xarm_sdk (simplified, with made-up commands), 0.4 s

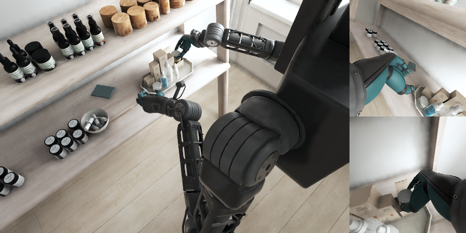R 629 -94 555, 29 60 -74, 87 -50 -6, 27, tips 15 18 124, 15 75 125, 6 45 63, -10 43 56. L 476 173 611, 76 -42 -50, -48 -88 0, 36, tips 15 -21 125, 24 -72 125, 6 -72 125, -10 -40 66. Base. Camera -22 420 1258, 45 -32 -83, -65 -76 -6
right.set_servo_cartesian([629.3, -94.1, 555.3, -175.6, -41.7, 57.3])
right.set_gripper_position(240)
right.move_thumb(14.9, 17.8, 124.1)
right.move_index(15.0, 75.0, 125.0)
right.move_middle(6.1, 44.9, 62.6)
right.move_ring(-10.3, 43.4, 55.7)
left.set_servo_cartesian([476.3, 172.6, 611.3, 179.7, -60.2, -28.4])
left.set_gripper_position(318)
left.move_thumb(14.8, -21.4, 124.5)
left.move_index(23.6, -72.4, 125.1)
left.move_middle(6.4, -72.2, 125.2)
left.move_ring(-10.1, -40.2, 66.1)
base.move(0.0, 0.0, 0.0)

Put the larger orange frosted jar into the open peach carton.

right.set_servo_cartesian([630.3, -87.9, 544.6, -179.6, -35.7, 59.7])
right.set_gripper_position(108)
right.move_thumb(16.7, 37.1, 120.2)
right.move_index(17.1, 57.3, 121.2)
right.move_ring(-10.3, 43.5, 55.6)
left.set_servo_cartesian([476.4, 173.2, 611.3, 179.8, -60.2, -28.4])
left.set_gripper_position(316)
left.move_thumb(14.6, -21.5, 124.6)
left.move_index(23.5, -72.4, 125.1)
left.move_middle(6.3, -72.7, 125.4)
left.move_ring(-10.1, -40.2, 66.2)
base.move(-0.2, 0.0, 0.0)
